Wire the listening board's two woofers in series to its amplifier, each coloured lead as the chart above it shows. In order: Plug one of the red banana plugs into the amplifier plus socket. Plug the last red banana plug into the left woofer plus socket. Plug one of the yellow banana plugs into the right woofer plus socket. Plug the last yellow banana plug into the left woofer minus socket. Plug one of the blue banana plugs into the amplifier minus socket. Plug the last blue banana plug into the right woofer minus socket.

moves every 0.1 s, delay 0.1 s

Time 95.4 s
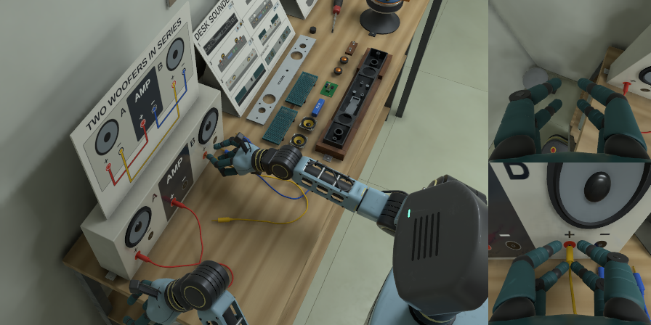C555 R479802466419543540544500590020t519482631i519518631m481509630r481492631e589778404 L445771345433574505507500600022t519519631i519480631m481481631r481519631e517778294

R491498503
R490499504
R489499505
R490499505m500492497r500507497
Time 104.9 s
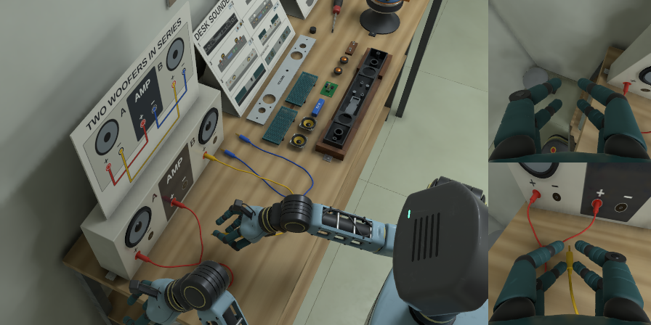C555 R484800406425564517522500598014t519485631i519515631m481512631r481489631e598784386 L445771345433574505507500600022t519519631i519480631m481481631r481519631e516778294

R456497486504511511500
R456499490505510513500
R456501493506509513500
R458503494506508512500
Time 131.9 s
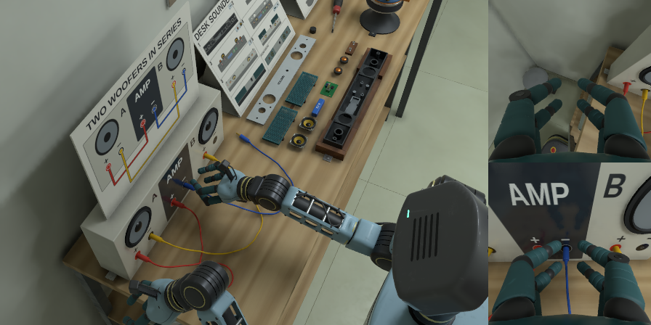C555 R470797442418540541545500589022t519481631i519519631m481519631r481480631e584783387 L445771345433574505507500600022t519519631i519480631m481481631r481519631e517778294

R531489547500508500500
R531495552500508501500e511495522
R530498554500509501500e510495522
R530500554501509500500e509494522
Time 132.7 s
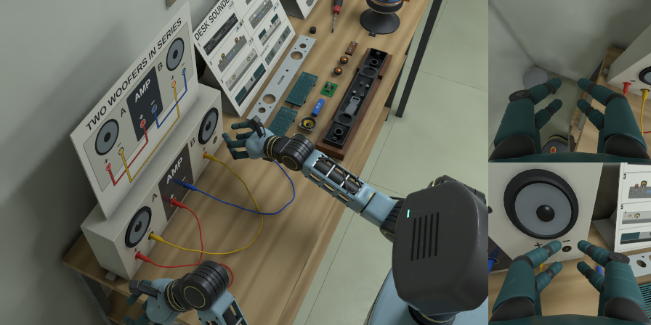C555 R491793478428540556561500579022t519481631i519519631m481519631r481480631e591780400 L445771345433574505507500600022t519519631i519480631m481481631r481519631e516778294

R524520543500508500500
R518527529500506500500
R510527516
R505520505
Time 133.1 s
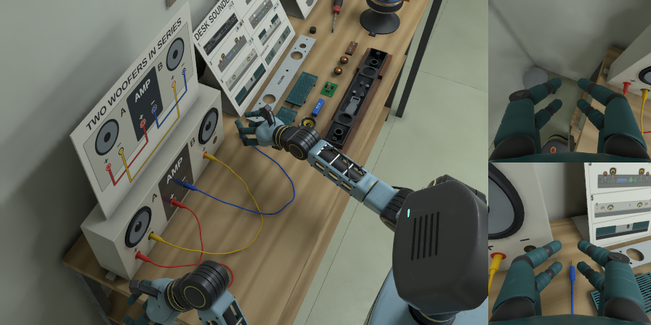C555 R498799492432540562567501574022t519481631i519519631m481519631r481480631e592778406 L445771345433574505507500600022t519519631i519480631m481481631r481519631e517778294

R502510500
hold
hold
hold
hold
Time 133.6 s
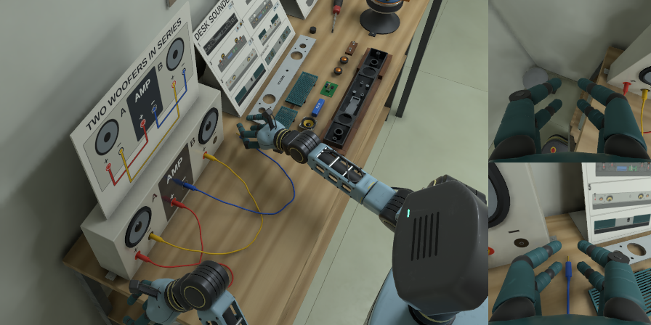C555 R500805494433540562568500573022t519481631i519519631m481519631r481480631e591778406 L445771345433574505507500600022t519519631i519480631m481481631r481519631e517778294

hold
hold
hold
R499498498
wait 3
R500502499t500503500i500497500m500496500r500504500
R500506498t500506498i500490497m500491497r500509497
R499509498501499500500t500503500i500497500m500497500r500503500
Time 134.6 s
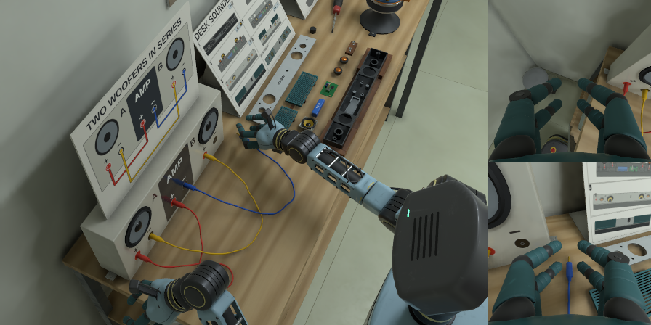C555 R499804493433540562568500573022t519481631i519519631m481519631r481480631e591778405 L445771345433574505507500600022t519519631i519480631m481481631r481519631e516778294

R499510498t500507497i500489496m500490496r500511496
R499510499t500498501i500502501m500503501r500497501
R500510498t500505498i500491497m500492497r500508497
R500510498t500497502i500505503m500505503r500495503
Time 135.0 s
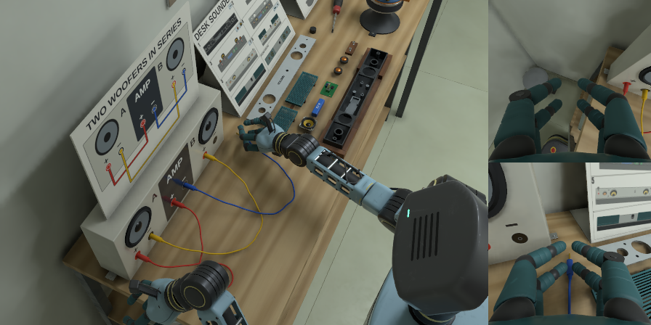C555 R499808493432539562568500574007t519488629i519511629m481511628r481489629e591777406 L445771345433574505507500600022t519519631i519480631m481481631r481519631e516778294

R500510498i500505502r500496502
R500510499
R500509499
R501506499m500501500
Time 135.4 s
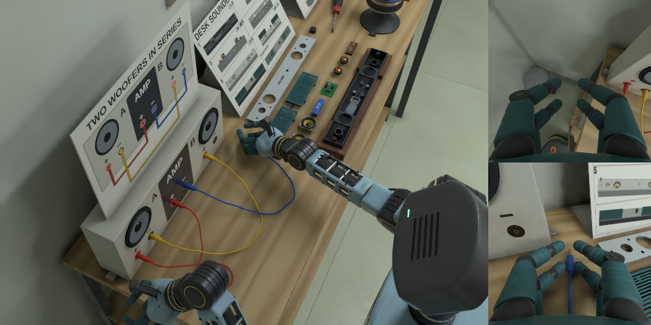C555 R499812493432539562568500574013t519485631i519514631m481515631r481485631e590777406 L445771345433574505507500600022t519519631i519480631m481481631r481519631e517778294

hold
hold
hold
hold
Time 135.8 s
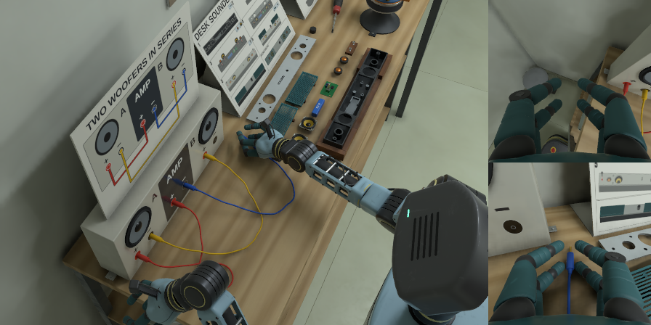C555 R499814493432539562568500574014t519485631i519515631m481515631r481485631e590777406 L445771345433574505507500600022t519519631i519480631m481481631r481519631e517778294

hold
hold
R500500499
hold
Rr500500501
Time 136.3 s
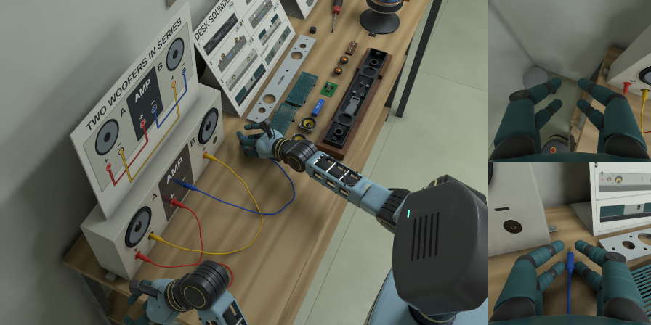C555 R499814493432539562568500574014t519485631i519515631m481515631r481485631e589777406 L445771345433574505507500600022t519519631i519480631m481481631r481519631e516778294

hold
R500501499
hold
Rr500499500
hold
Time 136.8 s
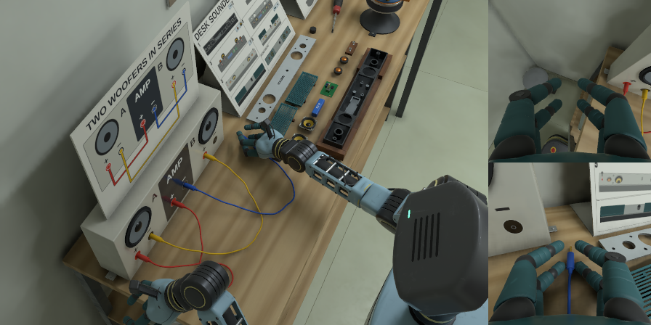C555 R499814493432539562568500574014t519485631i519515631m481515631r481485631e589777406 L445771345433574505507500600022t519519631i519480631m481481631r481519631e516778294

R500500499
Rm500501501
Rr500498501
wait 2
Rm500484494r500516495
Rr500516494
